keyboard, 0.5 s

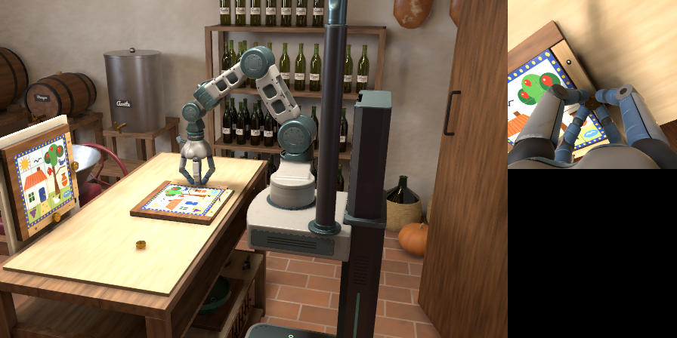R -206 638 1589, 0 100 0, 100 0 3, 22, tips 0 -21 157, 20 0 157, 0 20 158, -20 0 157. Base. Camera 1510, 0 35 94, 100 0 0

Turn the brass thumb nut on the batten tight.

> a2 r21 s7 q3 z33 thumb 0 -32 9 index 40 0 15 middle 0 43 15 ring -40 0 15
